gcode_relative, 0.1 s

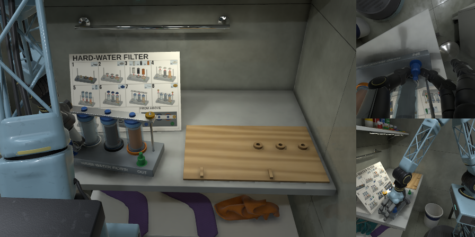R 577 190 71, 19 -8 -98, 45 89 1, 19, tips 0 -23 175, 30 94 177, 0 20 177, -30 93 177. Base. Camera -258 -244 780, 81 7 -58, 6 -100 -3

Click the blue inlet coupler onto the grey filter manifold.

G91 G1 X0.0 Y-0.2 Z-3.6 A0.0 B0.0 C0.0 S3.8
M100 (index) 0.0 1.1 -0.1
